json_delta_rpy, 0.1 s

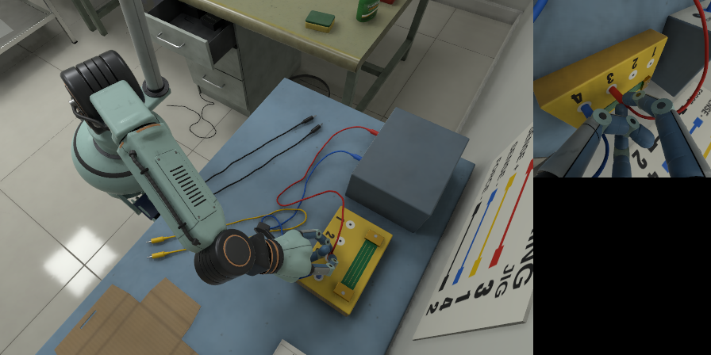R 680 -8 73, 48 57 -66, 42 51 75, 16, tips 0 29 102, 9 4 146, -9 4 146. Base. Camera 723 -209 744, -33 37 -87, 81 58 -6

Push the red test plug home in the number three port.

{"arm": {"grip": 0.19, "index": {"index_x": 0.5, "index_y": 0.6, "index_z": -1.4}, "middle": {"middle_x": -0.5, "middle_y": 1.6, "middle_z": -1.3}}}
